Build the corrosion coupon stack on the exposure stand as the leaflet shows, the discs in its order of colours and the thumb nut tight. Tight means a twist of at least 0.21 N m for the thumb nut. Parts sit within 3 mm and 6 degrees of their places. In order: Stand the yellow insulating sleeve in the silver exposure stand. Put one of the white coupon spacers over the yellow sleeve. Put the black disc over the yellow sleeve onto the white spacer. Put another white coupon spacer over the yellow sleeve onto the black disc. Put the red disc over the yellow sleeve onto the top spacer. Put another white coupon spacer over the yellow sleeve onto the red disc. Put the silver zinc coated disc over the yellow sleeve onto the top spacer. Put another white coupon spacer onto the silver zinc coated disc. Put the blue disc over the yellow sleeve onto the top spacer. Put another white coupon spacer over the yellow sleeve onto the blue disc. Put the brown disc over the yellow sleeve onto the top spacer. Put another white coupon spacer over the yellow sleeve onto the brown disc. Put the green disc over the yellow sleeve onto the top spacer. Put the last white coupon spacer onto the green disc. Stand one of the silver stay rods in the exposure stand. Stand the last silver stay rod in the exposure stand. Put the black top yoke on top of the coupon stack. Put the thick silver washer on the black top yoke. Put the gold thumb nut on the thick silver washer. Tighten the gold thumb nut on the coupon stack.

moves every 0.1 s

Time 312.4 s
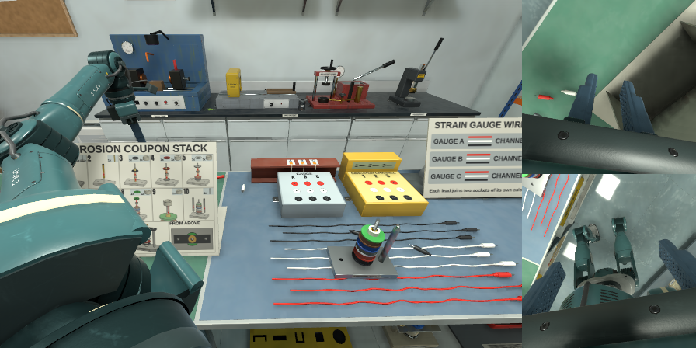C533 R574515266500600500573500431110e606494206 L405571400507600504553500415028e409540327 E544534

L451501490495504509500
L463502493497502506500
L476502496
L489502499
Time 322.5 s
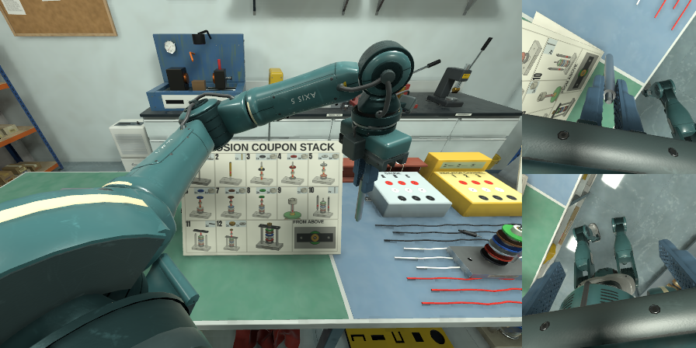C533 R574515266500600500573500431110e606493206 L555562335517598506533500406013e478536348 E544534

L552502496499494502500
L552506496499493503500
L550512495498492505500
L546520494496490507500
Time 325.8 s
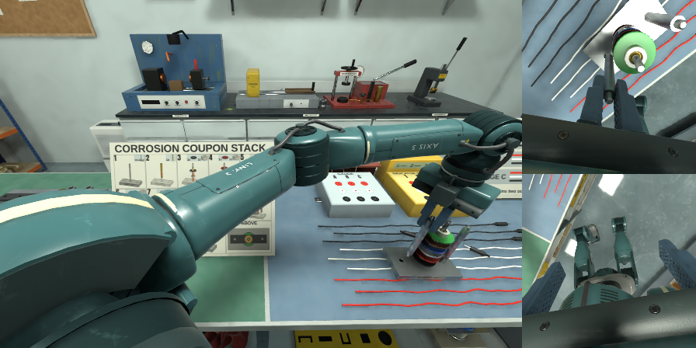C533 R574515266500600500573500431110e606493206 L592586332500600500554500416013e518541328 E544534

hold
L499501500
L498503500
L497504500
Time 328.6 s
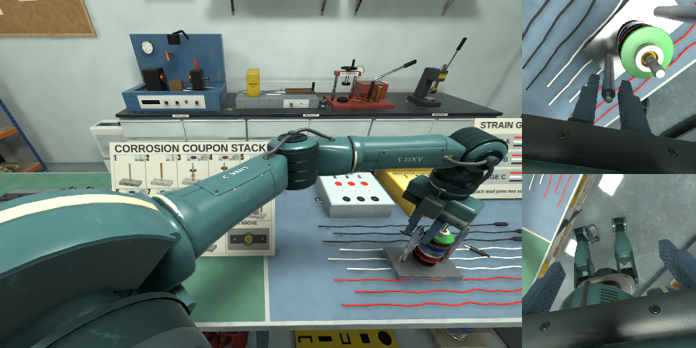C533 R574515266500600500573500431110e606493206 L589594331500600501554500416026e514545330 E544534

hold
hold
hold
L500492500
L500482501
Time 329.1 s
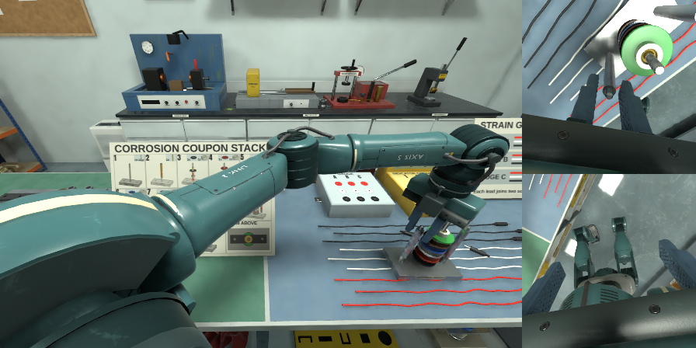C533 R574515266500600500573500431110e606493206 L589591331500600501554500416025e514545330 E544534

L499471503501500499500
L495465507502500497500
L487465516504499493500
L480469526506500490521
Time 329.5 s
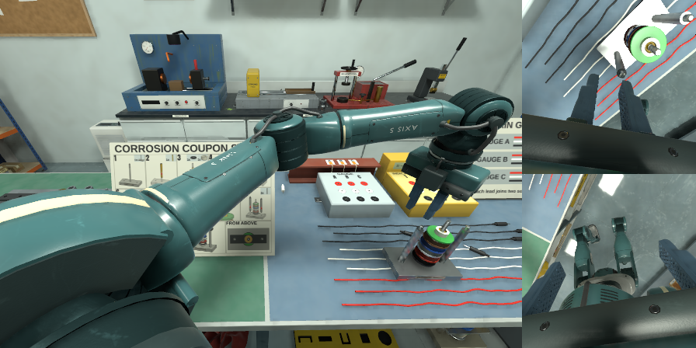C533 R574515266500600500573500431110e606493207 L585577337508600506554500416025e509538334 E544534

L472479534505502492500
L467490537502505496500
L465497539500506499500
L464500539499507500500
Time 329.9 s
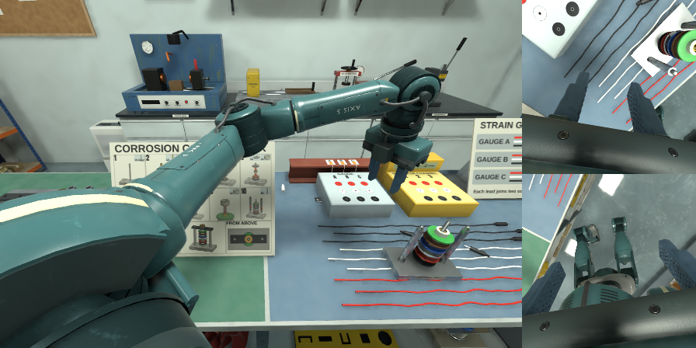C533 R574515266500600500573500431110e606493206 L571572353515599508548500412046e492537344 E544534

L463500538499507501500
L463500538500507501500
L464500538500507501500
L464500538500507501500
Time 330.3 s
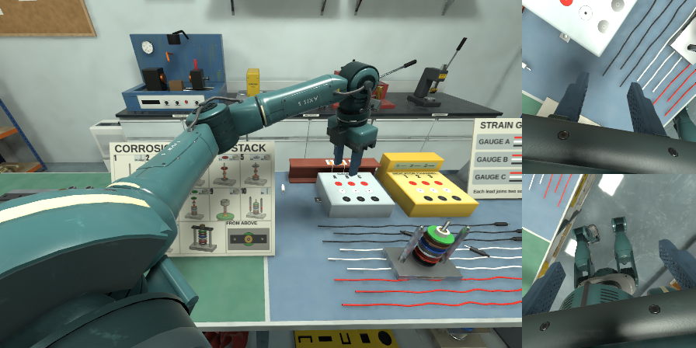C533 R574515266500600500573500431110e606493206 L554572370514599506538500407046e478538348 E544534

L464500539500507501500
L463500539500507500500
L463500538500507500500
L463500538500507501500
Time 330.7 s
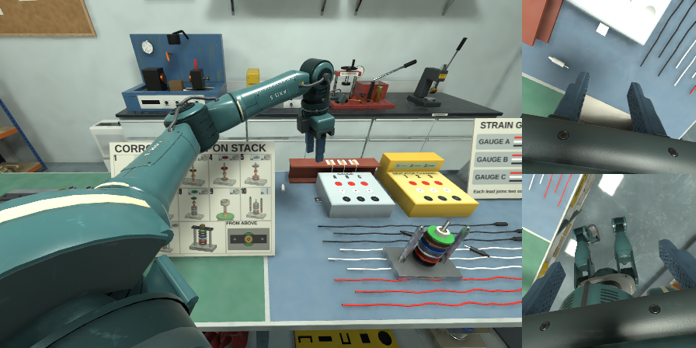C533 R574515266500600500573500431110e606493206 L537572387515599504527500404046e467538349 E544534

L462500536500507501500
L460500534500507501500
L458499532500507501500
L456499530500507501500
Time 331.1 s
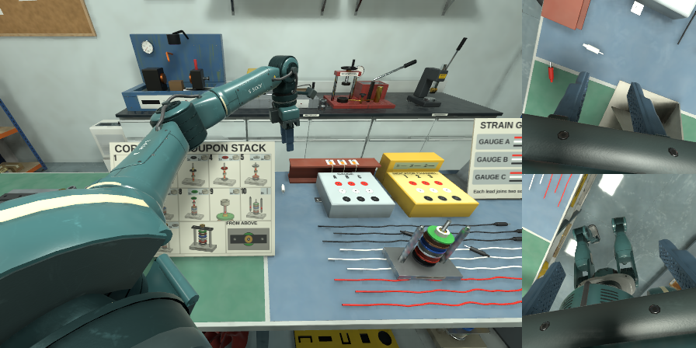C533 R574515266500600500573500431110e606493206 L519572402514599503517500401046e461538349 E544534

L454500526500507501500
L452500523500507501500
L451500520500507502500
L450500517500507502500
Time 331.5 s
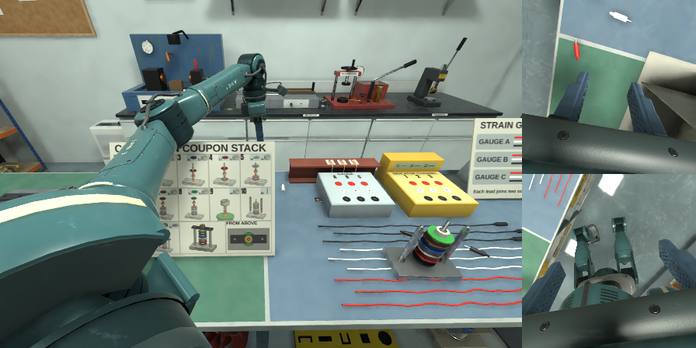C533 R574515266500600500573500431110e606493206 L497572412512599501506500400046e454537349 E544534

L448500513500507502500
L447500510500507502500
L447500507500506502500
L447500504500506503500
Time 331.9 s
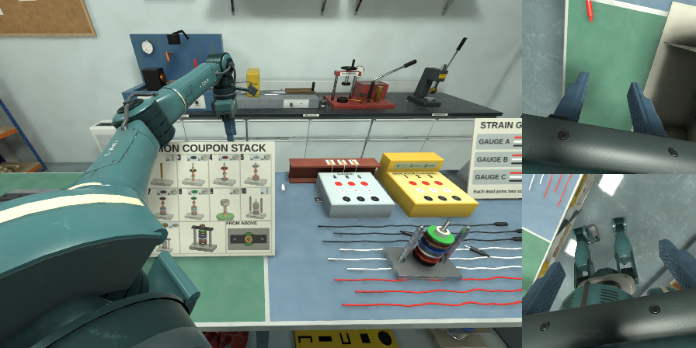C533 R574515266500600500573500431110e606493206 L474572416509600500496500400046e445536347 E544534

L447500502500506503500
L446500500500506502500
L446500498500506502500
L446500497500506503500
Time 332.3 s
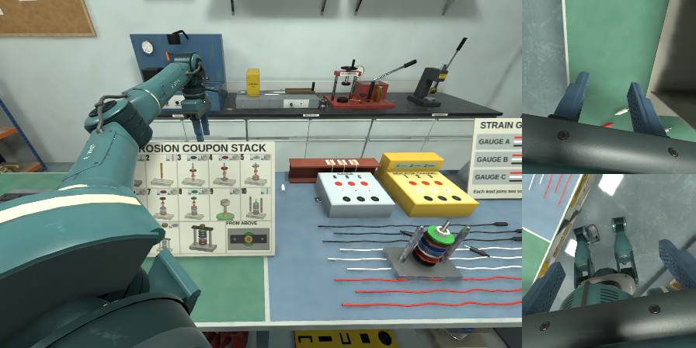C533 R574515266500600500573500431110e606493206 L449572415505600500486500401046e435536344 E544534

L446500498500505503500
L447500498500505503500
L447500495500504502500
L447500492501502502500
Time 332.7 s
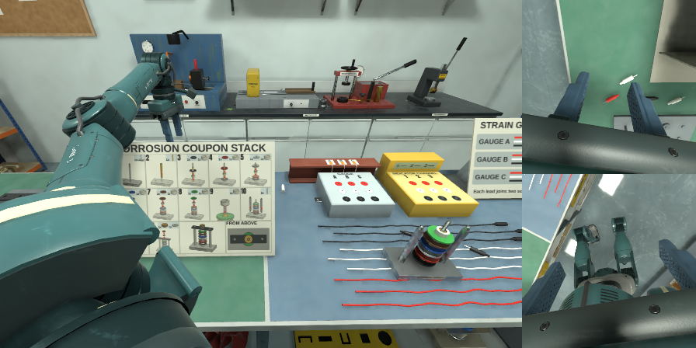C533 R574515266500600500573500431110e606493206 L425572413502600500480500402046e428536341 E544534

L448500487501498502500
L451499482500494502500
L454499476500489501500
L455499471500487500500
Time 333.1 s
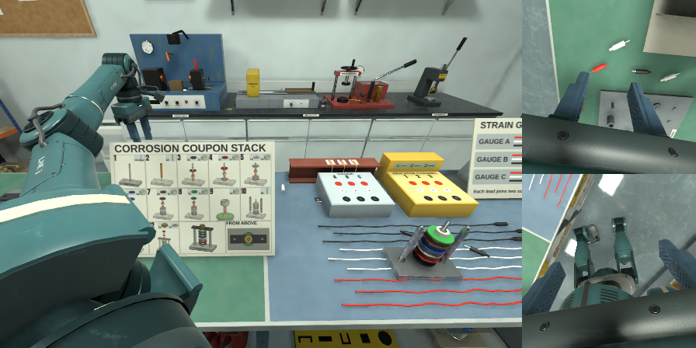C533 R574515266500600500573500431110e606493206 L404572404500600500491500400046e417537334 E544534

L458501471500489500500
L462502473500491500500
L471503480
L481503487499498500500
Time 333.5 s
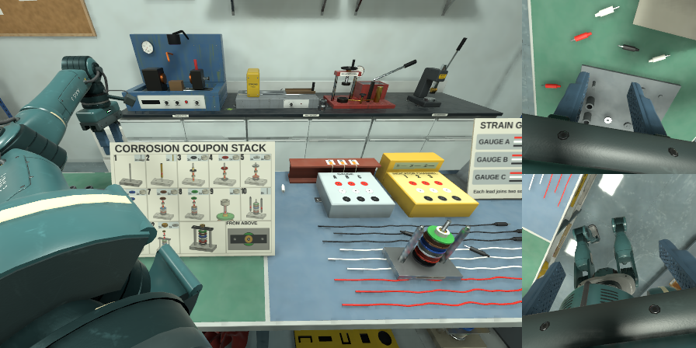C533 R574515266500600500573500431110e606493207 L389573393501600500502500400046e406540324 E544534

L491502494
L498501498500500501500
hold
L500500500
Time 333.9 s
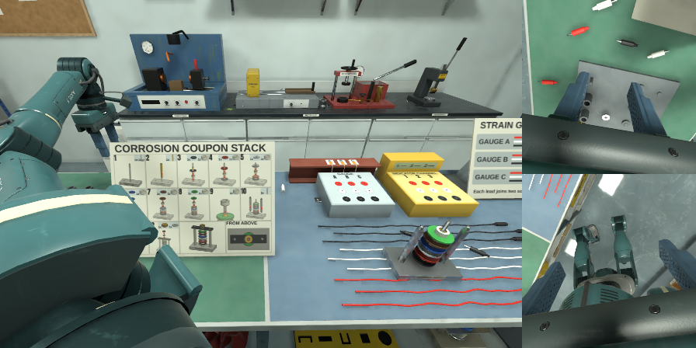C533 R574515266500600500573500431110e606493206 L388574392500600500502500400046e404541322 E544534

hold
B498502500
B494506500
B489511500
B484516500
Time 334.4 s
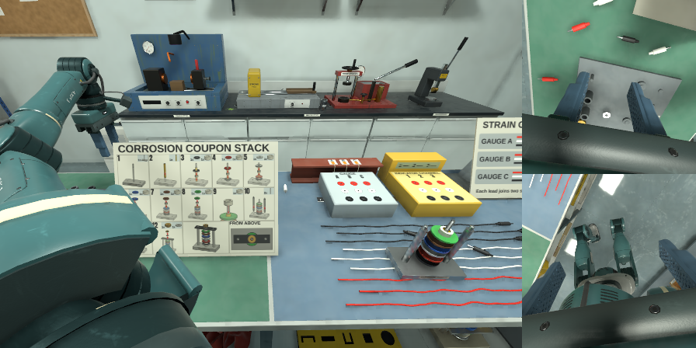C533 R574515266500600500573500431110e606493206 L388574392499600500502500400046e404541322 E544534

B480520500
B477523500
B473526499
B470529499
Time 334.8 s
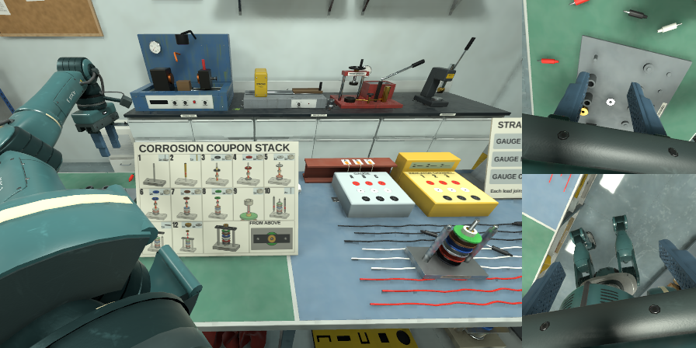C533 R574515266500600500573500431110e606493206 L388574392500600500502500400046e404541322 E544534

B468532500
B466534500
B465535500
B464536500
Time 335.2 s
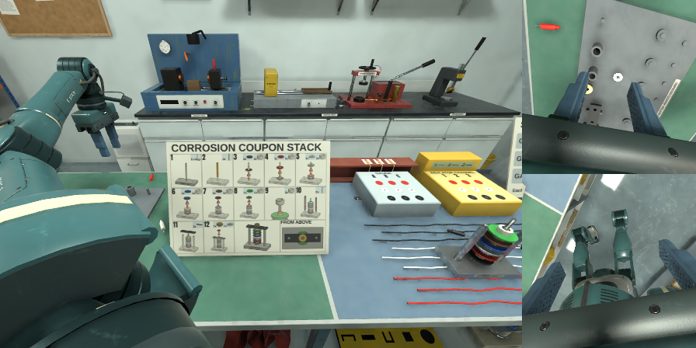C533 R574515266500600500573500431110e606493206 L388574392500600500502500400046e404541322 E544534

B463537500
B463537499
B464536499
B465534500
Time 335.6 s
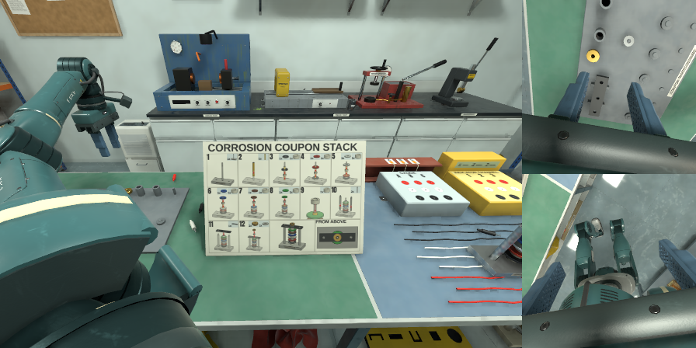C533 R574515266500600500573499431110e606493206 L388574392500600500502500400046e405541322 E544534

B467533500
B469531500
B472528499
B475525499
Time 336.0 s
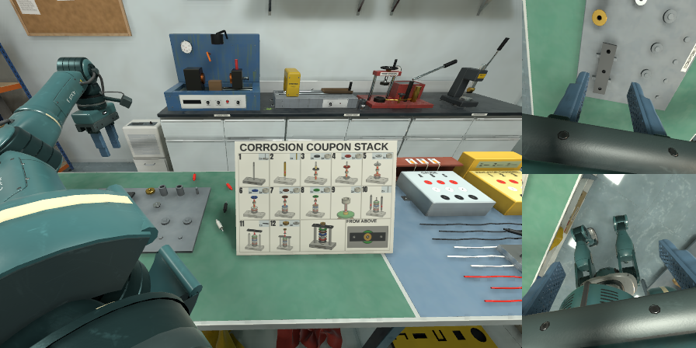C533 R574515266500600500573499431110e606493206 L388574392500600500502500400046e405541322 E544534

B479521500
B483517500
B487513500
B491509500
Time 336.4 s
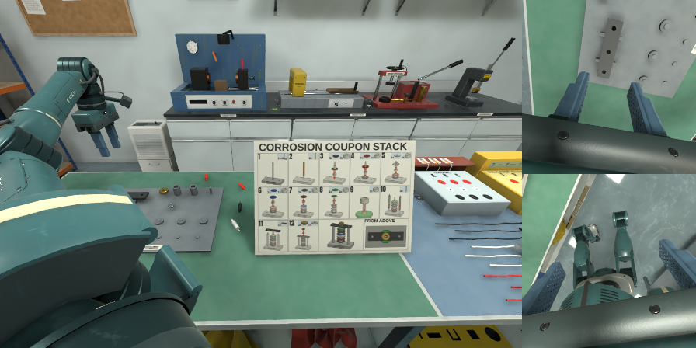C533 R574515266500600500573499431110e606493206 L388574392500600500502500400046e405541322 E544534

B495504500
hold
hold
hold
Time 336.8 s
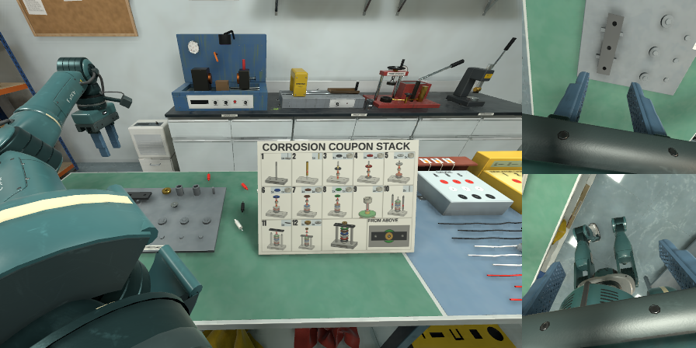C533 R574515266500600500573500431110e606493207 L388574392500600500502500400046e404541322 E544534

hold
hold
hold
L500501500
L500507500
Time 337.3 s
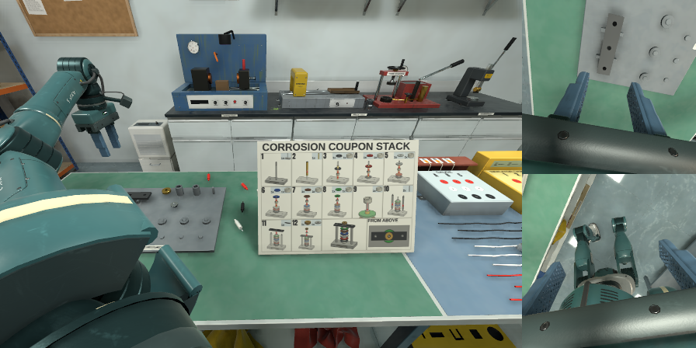C533 R574515266500600500573500431110e606493206 L388574392500600500502500400046e404541322 E544534

L501514500
L501525501
L501534501
L502540501
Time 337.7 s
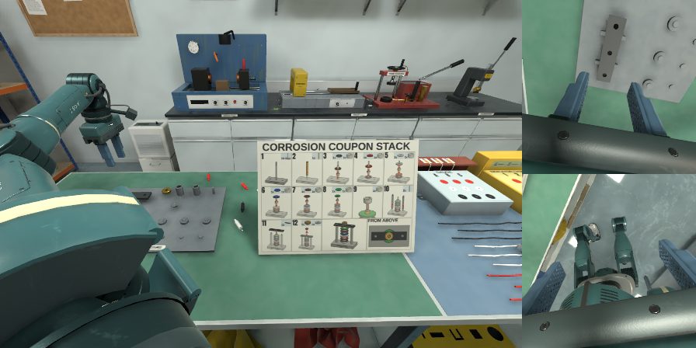C533 R574515266500600500573500431110e606493206 L388584393499600500502500400046e402541320 E544534

L502543501
L501542501
L501537501
L501527501500500499500
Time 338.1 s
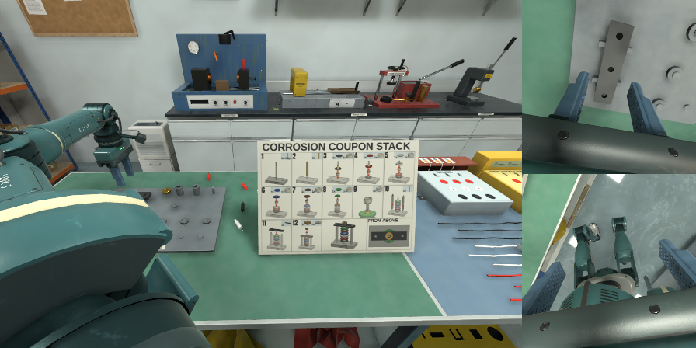C533 R574515266500600500573500431110e606493206 L389603393499600500503500400046e402542320 E544534

L500517500
L500508500
hold
L500500500
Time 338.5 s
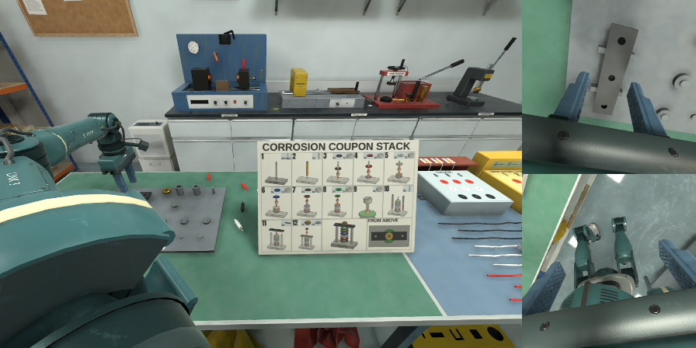C533 R574515266500600500573500431110e606493206 L389607393500600500502500400046e403542320 E544534

hold
L500501500
L499505499
L497510498
L496516497
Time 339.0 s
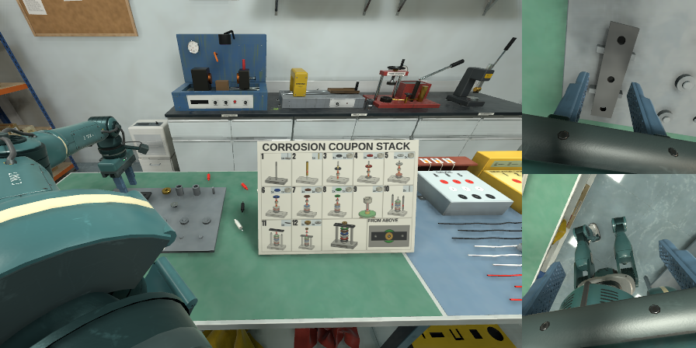C533 R574515266500600500573500431110e606493206 L388611393500600500503500400046e403542320 E544534

L497519497
L499517498
L500513499
L500507500
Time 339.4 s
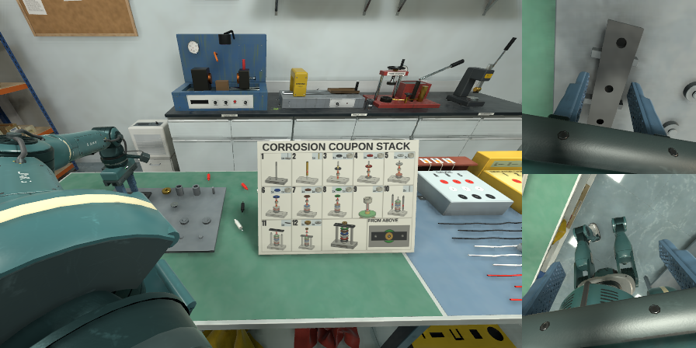C533 R574515266500600500573500431110e606493206 L388618392500600500503500400046e404543321 E544534

hold
hold
L500500500500500500476
hold
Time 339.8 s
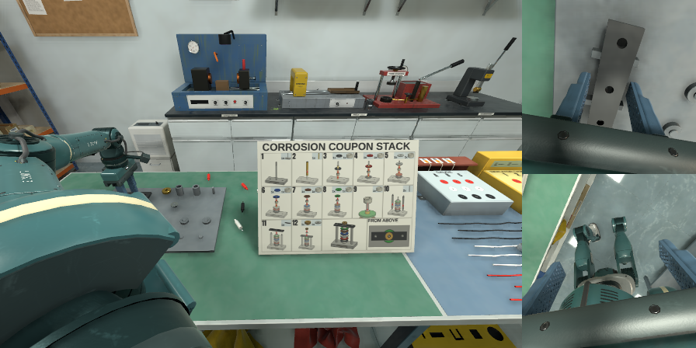C533 R574515266500600500573500431110e606493206 L388618392500600500503500400039e404543322 E544534

hold
hold
hold
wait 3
L500491500
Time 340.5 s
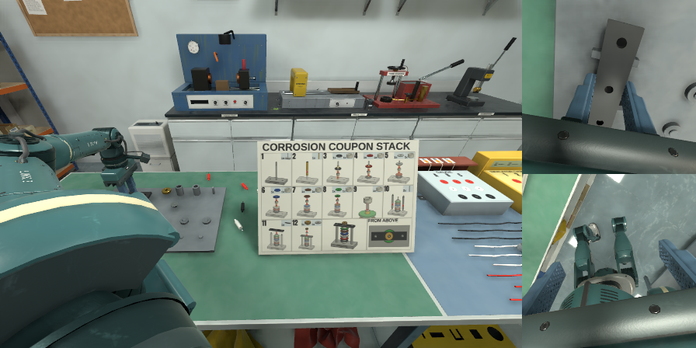C533 R574515266500600500573500431110e606493206 L388618392500600500503500400031e404543322 E544534

L501481500e496501493
L503470499500499500500e492501491
L508462497500499499500e492502490
L518460493500499498500e489500486
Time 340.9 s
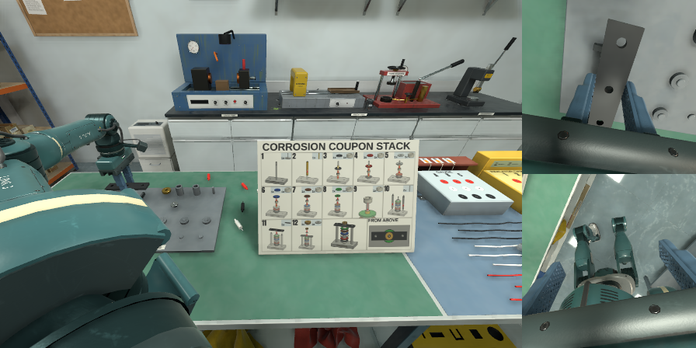C533 R574515266500600500573499431110e606493206 L389605392501600500503500400031e401543318 E544534

L529462489500498497500e489499484
L538472483499499498500e489500483
L544482480499501498500e490501483
L547489478499503498500e492502485
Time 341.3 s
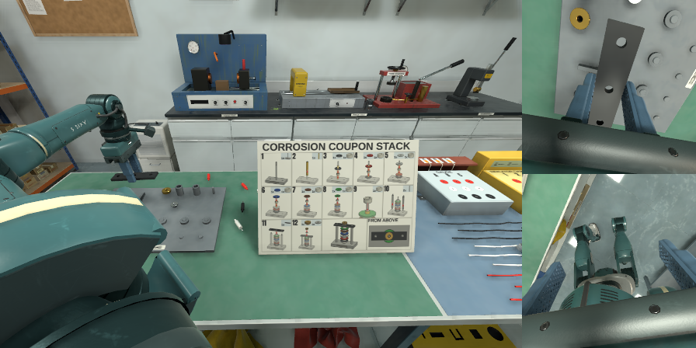C533 R574515266500600500573500431110e606493207 L405592385504600500504500400031e396543310 E544534

L548493477500504499500e494502489
L549495476499504499500e496502492
L548496476499503499500e498502496
L548496476499503499500e500501500
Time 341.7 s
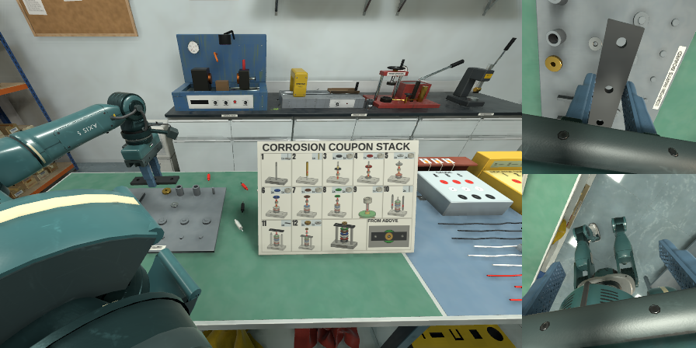C533 R574515266500600500573499431110e606493206 L426590375504600500499501400031e394544306 E544534

L549495476499504499500e502500504
L550495476499504499500e504498508
L549495476499504499500e506498511
L549495476500504499500e508499514
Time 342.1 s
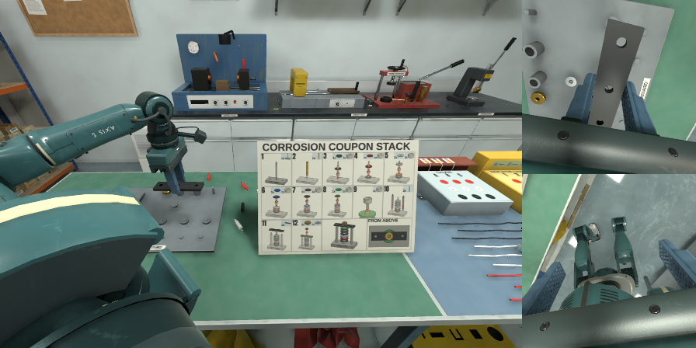C533 R574515266500600500573500431110e606493206 L448587365505600500493500400031e396544309 E544534

L548495477500503499500
L548495477499503499500
L548495476499504499500
L548495477500504500500
